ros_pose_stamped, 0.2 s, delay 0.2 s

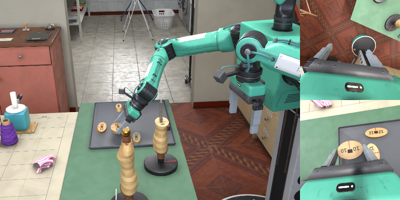R 687 -194 902, 64 -7 -76, -11 -99 0, 79. L 431 417 1227, 0 0 -100, 0 -100 0, 110. Base. Camera 906 1199 1714, -23 -87 -44, -97 26 -1
right_pose: {position: {x: 0.6872, y: -0.1941, z: 0.9020}, orientation: {x: 0.938, y: -0.050, z: 0.343, w: 0.018}}
right_gripper: {position: 0.0787}
left_pose: {position: {x: 0.4311, y: 0.4168, z: 1.2273}, orientation: {x: 1.000, y: 0.000, z: -0.001, w: 0.001}}
left_gripper: {position: 0.1100}
base: {forward: 0.0000, left: 0.0000, turn_left: 0.000}

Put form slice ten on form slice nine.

right_pose: {position: {x: 0.6850, y: -0.1867, z: 0.9838}, orientation: {x: 0.929, y: 0.139, z: 0.339, w: -0.050}}
right_gripper: {position: 0.0617}
left_pose: {position: {x: 0.4309, y: 0.4167, z: 1.2273}, orientation: {x: 1.000, y: 0.000, z: -0.001, w: 0.000}}
base: {forward: -0.0001, left: 0.0000, turn_left: 0.000}
